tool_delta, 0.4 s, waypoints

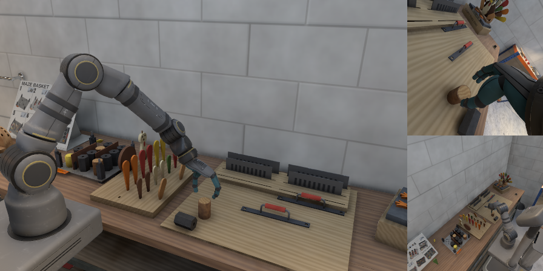R 9 557 902, 0 100 0, 90 0 -43, 52, tips 12 7 105, 18 72 105, 4 72 105. Base. Camera 657, 0 38 93, 100 -1 0

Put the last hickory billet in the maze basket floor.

R499500534500500500493t500504500i500495500m500495500 B500500500
